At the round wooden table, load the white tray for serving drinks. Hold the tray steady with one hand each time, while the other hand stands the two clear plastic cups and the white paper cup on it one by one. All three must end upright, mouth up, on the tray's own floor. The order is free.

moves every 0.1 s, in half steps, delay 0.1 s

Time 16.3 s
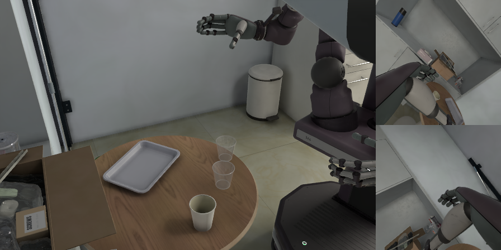C533 R523603529430511430431468565114t515476637i521609641m504609641r487610636l472611618e639584613 L592636422424513564564500577114t515524637i521391641m504391641r487390636l472389618e700570448

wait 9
Le492498504
hold
hold
R504472498t500508502i500491500m500491500r500491500l501494503 L485512514497502490500t500492502i500509500m500509500r500509500l501506503
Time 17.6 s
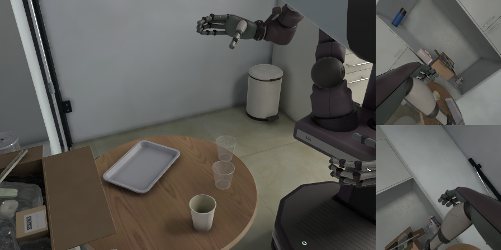C533 R523603529430511430431468565114t515476637i521609641m504609641r487610636l472611618e639584613 L592636422424513564564500577114t515524637i521391641m504391641r487390636l472389618e700570448

R504450495503498500500t500503501i500499500m500499500r500494500l501496502 L469528524494506481500t500489502i500512500m500512500r500512500l501510503
R502450497511488498500t500509503i500494500m500496500r500493500l500495502 L451548538490508470500t500488501i500512500m500512500r500512500l500510502e466494502
R500470497520476497500t500505501i500496500m500495500r500496500l500495500 L440560547486510462500t500487500i500512500m500512500r500512500l500511499
R499490502527466498500t500504500m500495500l500496500 L434568555481510458500t500487500i500512500m500512500r500512500l500510499
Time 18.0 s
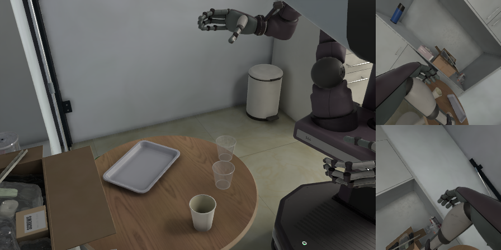C533 R523597528432513428429466562106t515483640i521603641m504604641r488602636l472605621e643585613 L587641425428523565566495575092t515511639i521404641m504404640r488403636l473401621e696569448

R498500503530462497500i500501500m500501500 L433570560477510458500t500488500i500512500m500512500r500512500l500511499
R499506502532462497500t500503501i500497500m500499500 L440570557474510458500t500488500i500512500m500512500r500512500l500512500
R499512502534462495500t499500500i500501500m500500499 L442568557470510460500t500489500i500512500m500512500r500512500l500513500
R498516499534462495500t500504501i500498500m500498500 L446564555468510463500t500498500i500501500m500500499r500505500l500506500
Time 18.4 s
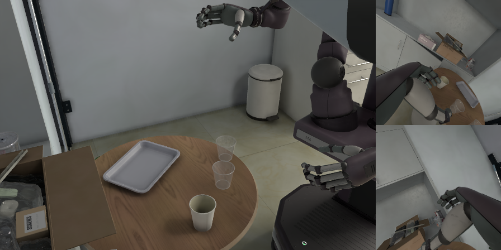C533 R523598527445525420419460543100t515486640i521601641m504602641r488600636l473602621e647585613 L578652434438543566569489572063t515497640i521419641m504418641r488418636l473414620e689569449

R498520499534460495500t500507501i500497500m500498500 L449562554462510467500i500504500m500504500r500504500l500504500
R498524496532460497500 L452558554460510470500t500501500
R499526494532460497500t500495499i500499500 L453554552458510473500t500498500
R499530494532462497500i500501500 L453548550457508478500t500496500
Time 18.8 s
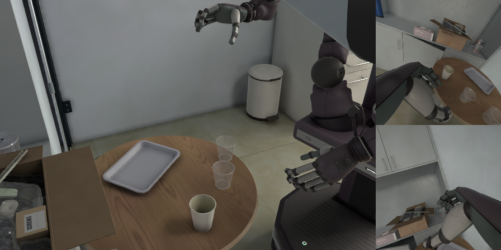C533 R524602527466543416411457513090t515493641i521597641m504599640r488600636l473602621e645581608 L570665443455568557571489570052t515493640i521426641m504426641r488426636l473423621e676568455

R498532493534462495500 L451544548454508481500i500502500m500501500
R499534492534462495500 L451540548452508487500t500494499i500504499m500502499
R499536492534462495500 L451536548450508490500t500499500i500501500m500501500
R500538490534462495500 L451532548451508496500i500498500m500499500
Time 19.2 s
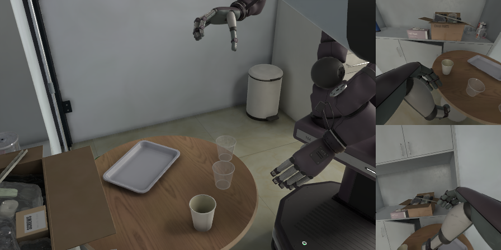C533 R524608526483557420410458490098t515485640i521598641m504599640r488600636l473602621e640579606 L563673449464583543573496568046t515489639i521429640m504427640r488426636l473423621e666567465

R501540488532462497500 L450528553450508497500
R502542487532462497500 L451522556452508501500
R504546485532462497500 L450518560451508506500
R505552484532462497500 L451514566452510511500
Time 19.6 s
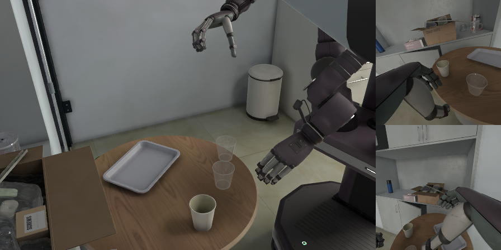C533 R525616525502573431415466461098t515485640i521598641m504599640r488600636l473602621e628576603 L554679457468593517576515563048t515489640i521427640m504426640r488426636l473423621e652570490

R504564481531464496500 L452510571452510514500
R508588479525472496500 L453506577454510518500e473542607
R511614476517480498500 L455502584454508521500e479546609
R516632475511488498500 L459500592458508523500e487550605
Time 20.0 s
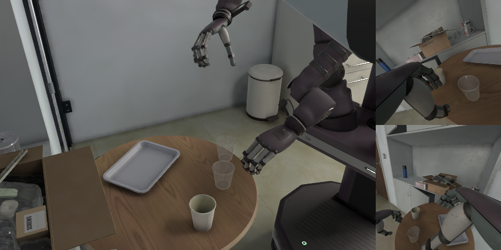C533 R526628522515582445423475441098t515485640i521598641m504599640r488600636l473602621e619573598 L546680467461592495578536552048t515489640i521427640m504426640r488426636l473423621e647577507

R518640473508490499500 L465496596460510527500e492554604
R516642475507492500500 L472496591464510528500
R516642475507492500500 L481502583470510527500
R516640475506494499500 L486520562480506520500
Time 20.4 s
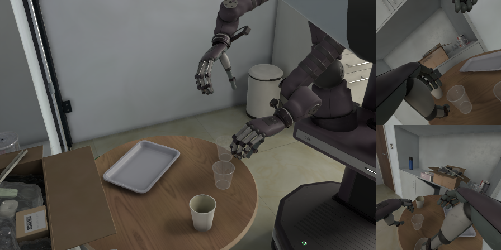C533 R528650518519585450427479435098t515485640i521598641m504599640r488600636l473602621e610572593 L539680481448582478573557538048t515489640i521427640m504426640r488426636l473423621e646585523

R516636475506494499500 L492538541489504512500
R514626478506494499500 L494536521
R513612480506494502500
R509594484
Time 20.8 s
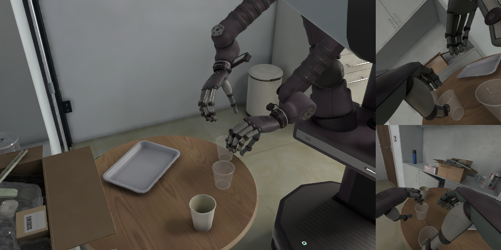C533 R531670515522586453429481432098t515485640i521598641m504599640r488600636l473602621e600571581 L537684487442577474570564532048t515489640i521427640m504426640r488426636l473423621e644590528

R508574486503496502500
R506548492
hold
R504508498
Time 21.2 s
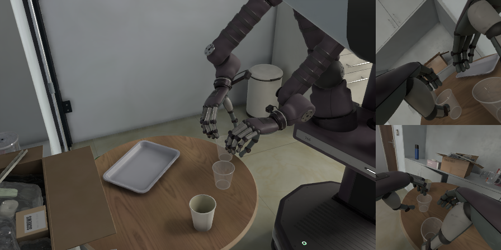C533 R531683513522587456431482430098t515485640i521598641m504599640r488600636l473602621e590571566 L537685488442577474570564532048t515489640i521427640m504426640r488426636l473423621e643591528

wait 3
L503498500
hold
R504496501 L506496499
hold
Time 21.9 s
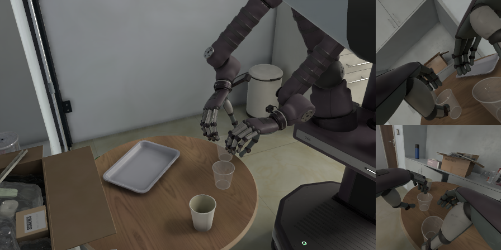C533 R532685513522587456431482430098t515485640i521598641m504599640r488600636l473602621e589572565 L537685488442577474570564532048t515489640i521427640m504426640r488426636l473423621e643591528

hold
R503496500
hold
hold
R503518500t500505500i500495500m500495500r500495500l500495500
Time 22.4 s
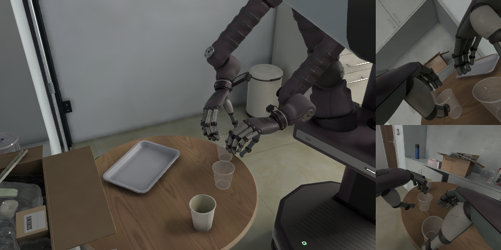C533 R532684513522587456431482430098t515485640i521598641m504599640r488600636l473602621e589572566 L538685488442577474570564532048t515489640i521427640m504426640r488426636l473423621e644591528

R502538501
R502554501t500504500i500495500m500495500r500495500l500496500
R502556501t500503500i500495500m500495500r500495500l500496500
R502550501t500503500i500495500m500495500r500495500l500495500
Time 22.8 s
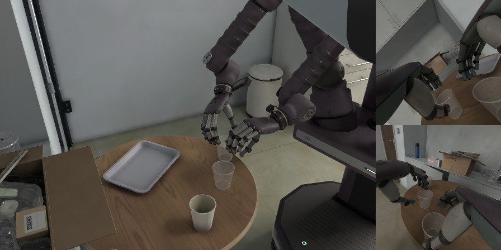C533 R532691513522587456431482430086t515491640i521591641m504592640r488593636l473595621e583574560 L538685488442577474570564532048t515489640i521427640m504426640r488426636l473423621e644591528

R502542501t500503500i500495500m500495500r500495500l500496500
R503528500t500503500i500495500m500495500r500495500l500496500
R503514500t500504500i500495500m500495500r500495500l500496500
Rt500504500i500495500m500495500r500495500l500496500
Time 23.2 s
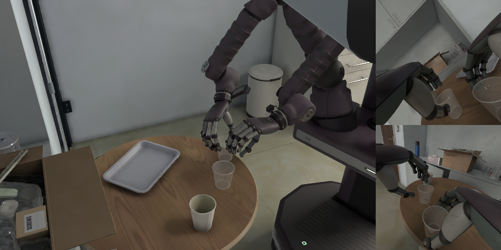C533 R532697513522587456431482430075t515495640i521585641m504586640r488586636l473589621e578577557 L538685488442577474570564532048t515489640i521427640m504426640r488426636l473423621e644591528

Rt500504500i500495500m500495500r500495500l500496500
Rt500504500i500495500m500495500r500495500l500495500
Rt500504500i500495500m500495500r500495500l500495500
Rt500504500i500495500m500495500r500495500l500495500
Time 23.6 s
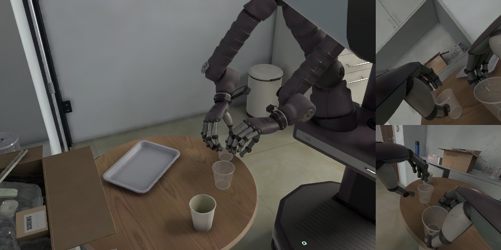C533 R532697513522587456431482430064t515500640i521578641m504579640r488580636l473583621e578577557 L538685488442577474570564532048t515489640i521427640m504426640r488426636l473423621e644591528

Rt500504500i500495500m500495500r500495500l500495500
Rt500499500i500500499m500495500r500495500l500495500
R503496500i500501500m500495500r500495500l500495500
R503482500t500504500i500498500m500501500r500495500l500494500
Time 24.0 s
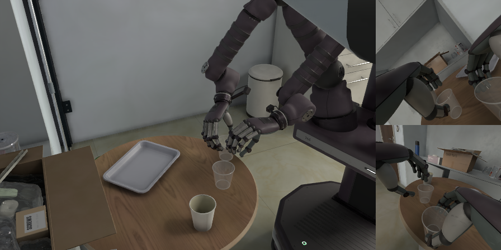C533 R532697513522587456431482430060t515500640i521577640m504574641r488574636l473577621e578577557 L538685488442577474570564532048t515489640i521427640m504426640r488426636l473423621e644591528

R503468500t500508500i500496500m500501500l500496500
R503454500
R503452500i500496499m500497499l500499500
R503462500
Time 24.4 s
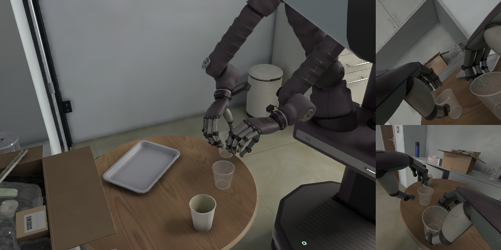C533 R532692513522587456431482430057t515504640i521577641m504575641r488570636l473573621e583574560 L538685488442577474570564532048t515489640i521427640m504426640r488426636l473423621e644591528

hold
hold
hold
hold
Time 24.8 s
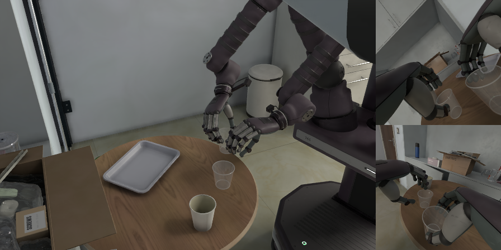C533 R532689513522587456431482430056t515505640i521576640m504575640r488570636l473572621e585573562 L538685488442577474570564532048t515489640i521427640m504426640r488426636l473423621e644591528

hold
Le491488476
Le481474446
Le473466420
Le471466408
Le472470404
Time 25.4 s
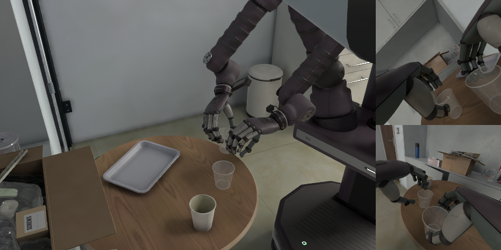C533 R532689513522587456431482430055t515505640i521576640m504574640r488570636l473572621e585573562 L538685488442577473570564532048t515489640i521427640m504426640r488426636l473423621e640586518

Le472476404
Le472482404
Le473488405
Le473492405
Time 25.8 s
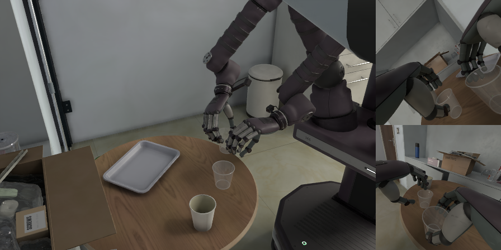C533 R532689513522587456431482430055t515505640i521576640m504574640r488570636l473572621e585573562 L538685488442577473570564532048t515489640i521427640m504426640r488426636l473423621e637583507

Le475498406
Le475502409
Rt499502499 Le477508410
Le478510419
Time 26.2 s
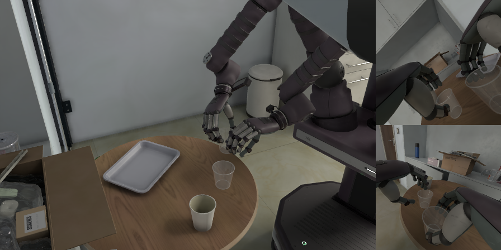C533 R532689513522587456431482430055t515505640i521576640m504574640r488570636l473572621e585573562 L538685488442577473570564532048t515489640i521427640m504426640r488426636l473423621e633582492

Re499502514
Re500502527
Re500504533
Re500504533
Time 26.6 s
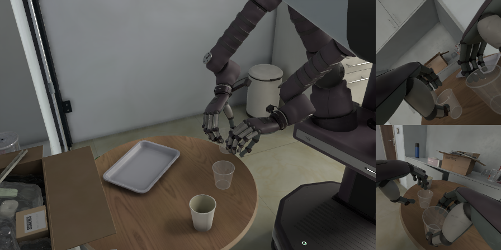C533 R532689513522587456431482430055t515505640i521576640m504574640r488570636l473572621e585573564 L538685488442577473570564532048t515489640i521427640m504426640r488426636l473423621e631584482

Re500504530
Re500504527
Re499504524
Re499504524
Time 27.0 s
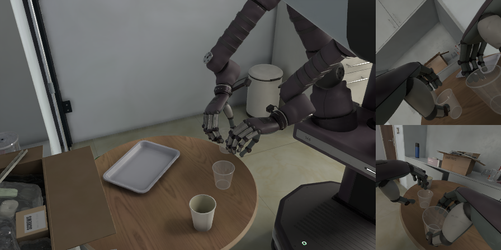C533 R532689513522587456431482430055t515505640i521576640m504574640r488570636l473572621e585574570 L538685488442577473570564532048t515489640i521427640m504426640r488426636l473423621e631584482

hold
Re500504523
R491498498500504500500 L502498501t500498500i500501500r500503500l500503500
R470496497500512500500 L498500503t500494500i500503500m500501500
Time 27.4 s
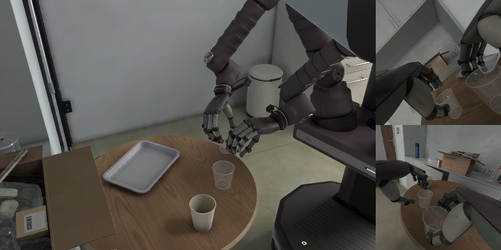C533 R532689513522587456431482430055t515505640i521576640m504574640r488570636l473572621e585574572 L538685488442577474570564532048t515489640i521427640m504426640r488426636l473423621e631584482

R443494492500524500500 L492500507t500499500i500501500m500501500
R418492489500534500500 L486502512500502500500t500496500i500503500m500502500
R398492486500542500500 L477506518t500499500i500501500m499500500
R386490485500546500500 L468510523499504502500t500495500i500503500m500501500
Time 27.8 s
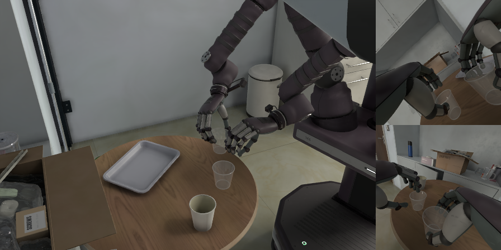C533 R524689512518587454424483437055t515505640i521576640m504574640r488570636l473572621e584576573 L536685488442577474570564532043t515486640i521429640m504427640r488429636l473426621e630584483

R381492486500548500500 L452514534499504502500t500502500i500499500m500502500
R378490483500550503500 L435518547500506500500i500499500
R378490483500550503500 L418522559500508500500
R378490483500552503500 L405526567500510500500
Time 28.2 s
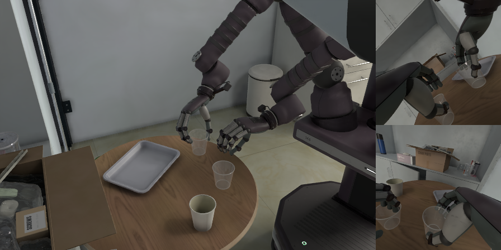C533 R505688509506587451411483458055t515505640i521576640m504574640r488570636l473572621e579578570 L529687493441577475571564530041t515485640i521430640m504429640r488429636l473426621e626588485

R378490483500552500500 L398528573502510501500
R376490482500552500500 L397528575502512501500
R379488482500550500500 L402526571500510503500
R383488483500548503500e453538470 L413524563500510503500
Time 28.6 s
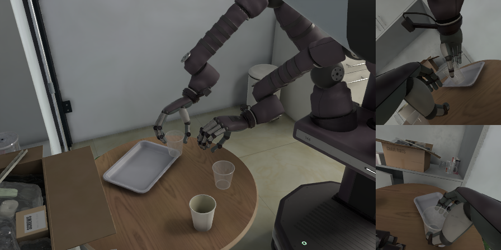C533 R482687506491587451402483488055t515505640i521576640m504574640r488570636l473572621e571583563 L511692506440577478573564526042t515486640i521430640m504430640r488429636l473426621e615601492

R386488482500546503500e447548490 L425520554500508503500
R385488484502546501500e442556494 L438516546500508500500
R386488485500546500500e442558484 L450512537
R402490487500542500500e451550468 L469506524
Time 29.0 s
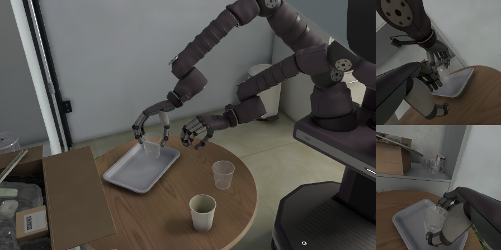C533 R465686504480587455402483510055t515505640i521576640m504574640r488570636l473572621e565588562 L500696514439577480573564523042t515486640i521430640m504430640r488429636l473426621e611609496

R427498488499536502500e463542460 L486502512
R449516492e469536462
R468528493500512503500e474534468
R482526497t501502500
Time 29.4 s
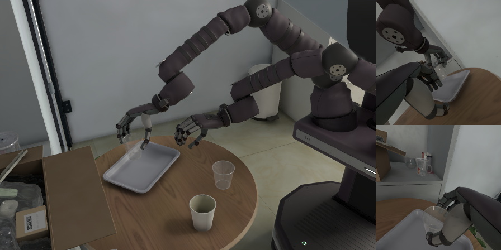C533 R450687502471587460406483530055t515505640i521576640m504574640r488570636l473572621e557597556 L496697517439577481574564522042t515486640i521430640m504430640r488429636l473426621e610612497

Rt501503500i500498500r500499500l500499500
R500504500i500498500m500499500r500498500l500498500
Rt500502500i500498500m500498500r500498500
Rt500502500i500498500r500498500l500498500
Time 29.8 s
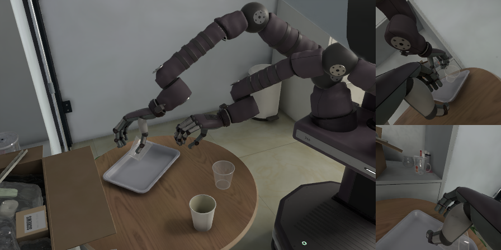C533 R448690502470587460407483531048t516509639i521572640m504572640r488568636l473571621e556598555 L496697517439577481574564522042t515486640i521430640m504430640r488429636l473426621e610613497

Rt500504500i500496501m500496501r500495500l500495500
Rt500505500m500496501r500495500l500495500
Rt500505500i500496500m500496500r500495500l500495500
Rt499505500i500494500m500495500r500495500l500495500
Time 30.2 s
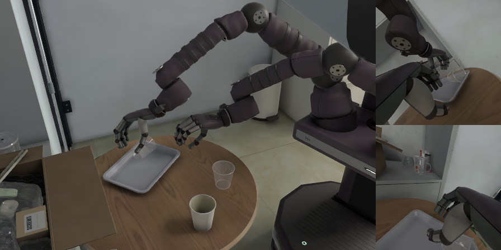C533 R448690502470587460407483531039t516513639i521568641m504568641r488563636l473566621e556598554 L496697517439577481574564522042t515486640i521430640m504430640r488429636l473426621e610613497

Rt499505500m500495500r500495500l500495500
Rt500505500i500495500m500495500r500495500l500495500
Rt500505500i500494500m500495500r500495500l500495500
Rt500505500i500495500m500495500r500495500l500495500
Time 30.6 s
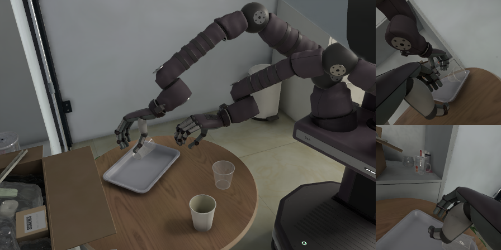C533 R448690502470587460407483531028t515519639i521562641m504562641r488558636l473560621e556598554 L496697517439577481574564522042t515486640i521430640m504430640r488429636l473426621e610613497

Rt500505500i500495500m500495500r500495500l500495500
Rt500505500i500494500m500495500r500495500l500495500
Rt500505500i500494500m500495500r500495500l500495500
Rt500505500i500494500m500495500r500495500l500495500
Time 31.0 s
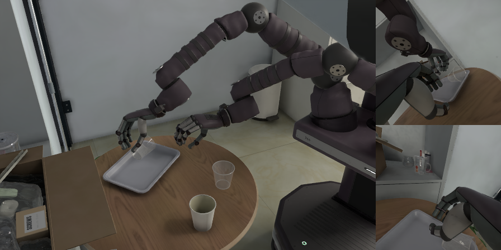C533 R448690502470587460407483531015t515525640i521555641m504556641r488551636l473553621e556598554 L496697517439577481574564522042t515486640i521430640m504430640r488429636l473426621e610613497

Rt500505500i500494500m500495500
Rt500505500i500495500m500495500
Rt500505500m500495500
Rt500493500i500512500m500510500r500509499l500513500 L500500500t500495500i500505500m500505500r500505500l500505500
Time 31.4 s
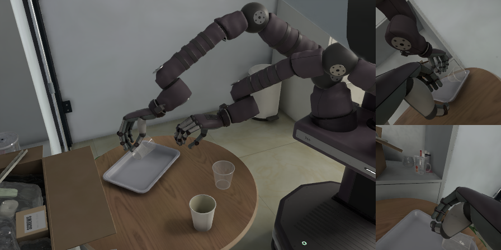C533 R448690502470587460407483531002t515531640i521547641m504549641r488546636l473549621e556598554 L496697517439577481574564522042t515486640i521430640m504430640r488429636l473426621e610613497

R505496504500502500500t500480500i500520500m500522500r500524501l500521500 L494508498
R506494509t500469500i500532500m500534500r499536500l500535500 L489518494t500495500i500505500m500505500r500505500l500505500
R509494514499504502500t500472500i500532500m500524500r500527501l500530500 L483526492t500496500i500505500m500505500r500505500l500505500
R512494517499506502500t500481499m500518499 L482530491t500496500i500505500m500505500r500505500l500505500
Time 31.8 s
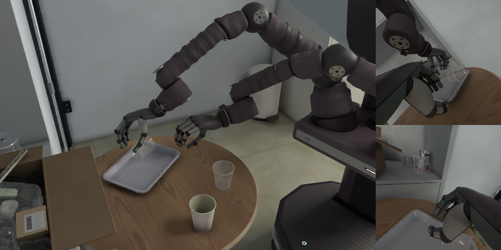C533 R449690503470587461407483532042t515513640i521568641m504571641r487571637l473572622e556598555 L495698517439577481574564522032t515482640i521435640m504435640r488434636l473431621e609614497

R516494519499506502500m500510499r500510499l500509499 L483530492t500496500i500505500m500505500r500505500l500505500
R516490522499508502500t500497500m500506500r500507499 L483528492t500496500i500505500m500505500r500505500l500505500
R518492529498508503500 L486526495t500496500i500505500m500505500r500505500l500505500
R520492530496508502500 L488520496t500496500i500505500m500505500r500505500l500505500
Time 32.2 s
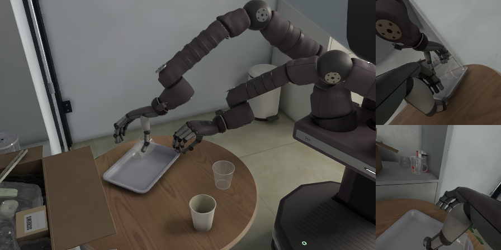C533 R450689506468586461408482536081t515494640i521590641m504590640r487590636l473593621e559595554 L491704516439577481574564522019t515476640i521442641m504442640r488441636l473438621e606620498

R520490533496510502500 Lt500495500i500505500m500505500r500505500l500505500
R521490538498510503500 Lt499495500i500505500m500505500r500505500l500505500
R524490538498512503500 Lt499495500i500505500m500499500r500505500l500505500
R524490541498512503500 L503506500t499500500i500505500r500505500l500505500
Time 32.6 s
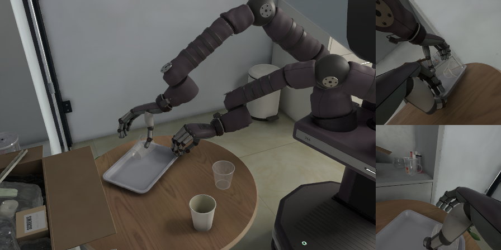C533 R453688512465585461411482541081t515494640i521590641m504590641r487590636l473594621e562591555 L490705515439577481573564522010t515472640i521448641m504447640r488448636l473445621e606622498

R524492541496514502500 L503508500t500496499i500502499m500501500r500504500l500504500
R526500539496512502500 L503508500t501493498i499504498m500503500r500501499l500503500
R522510534498510503500 Lt501492498r500501499
R516522525499506502500
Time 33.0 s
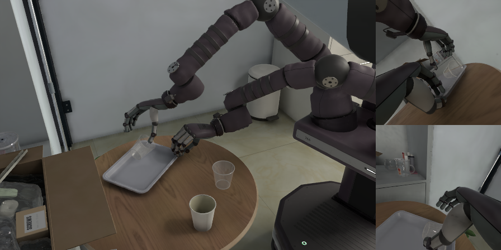C533 R457687518461584462414481547081t515494640i521590641m504590641r487590636l473594621e564589557 L490705515438577481573564522008t515471640i521448641m504446641r487451636l473450621e606622498

R511528516 Lt500493498i500505498m500503499
R507534508
R505534504
R503534500
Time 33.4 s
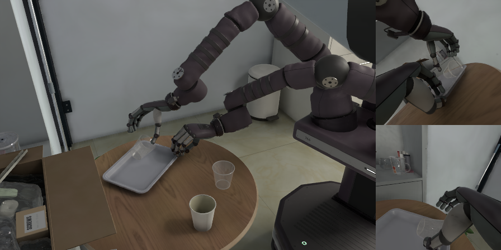C533 R458691521460583462415481549081t515494640i521590641m504590641r487590636l473594621e563590557 L489705515438576481573564522008t515470639i521448641m504446641r487451636l473450621e606622498

R503530500
R503528500
R503526500
R502524501
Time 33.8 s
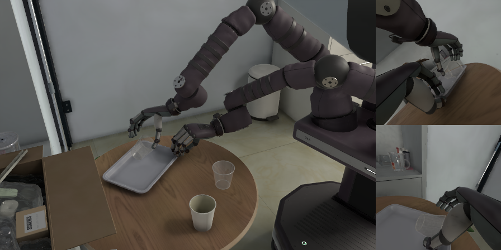C533 R458697521460583462415481549081t515494640i521590641m504590641r487590636l473594621e560593557 L489705515438576481573565522008t515470639i521449641m504446641r487451636l473450621e606622498

R502520501
R502518501
R501514498
R501510498 Lm500504498
